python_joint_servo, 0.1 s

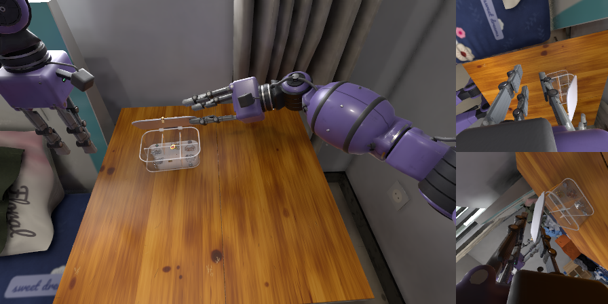R joints 89 50 -47 72 -47 49 -118, 743 51 710, 10 95 -30, -79 -10 -60, 30. L joints 137 89 -101 104 101 -77 132, 620 287 753, 0 0 -100, 100 2 0, 32. Torso joints 190. Camera 251 -4 1106, 67 -3 -74, -5 -100 0
right.servo_j([1.548, 0.874, -0.820, 1.265, -0.813, 0.849, -2.054])
right.gripper.move(0.030)
left.servo_j([2.390, 1.560, -1.763, 1.819, 1.768, -1.343, 2.312])
left.gripper.move(0.032)
torso.move(0.190)

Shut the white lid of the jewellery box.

right.servo_j([1.494, 0.874, -0.791, 1.314, -0.845, 0.838, -2.260])
left.servo_j([2.389, 1.559, -1.764, 1.818, 1.767, -1.342, 2.312])
